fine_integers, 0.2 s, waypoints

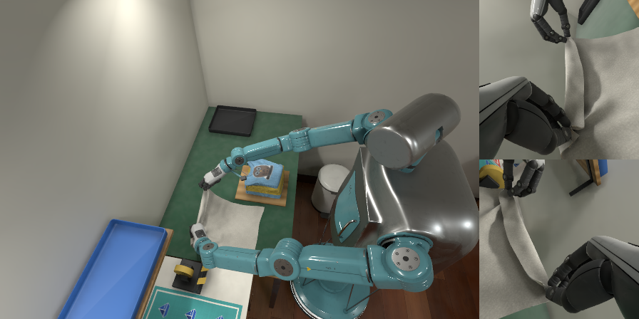R 700 -118 150, 42 5 -91, 66 67 34, 0, tips 16 41 123, 20 56 125, 4 55 124. L 693 117 126, 41 -6 -91, -47 84 -26, 0, tips 15 -42 122, 21 -56 125, 4 -55 124. Base. Camera 373 497 1195, 16 -60 -78, -98 -19 -5
70014,-11788,14950,11106,25132,3043,0,1569,4142,12299,2040,5575,12482,371,5520,12382,69268,11749,12569,-7442,26372,-2398,0,1490,-4183,12223,2098,-5567,12458,396,-5494,12425,0,0,0

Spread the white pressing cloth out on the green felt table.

70006,-11806,14959,11107,25131,3038,0,1636,5210,11889,1998,4685,12158,391,5302,12284,69297,11747,12580,-7447,26365,-2396,0,1695,-5079,11922,2022,-4872,12220,416,-5211,12295,7,-22,0
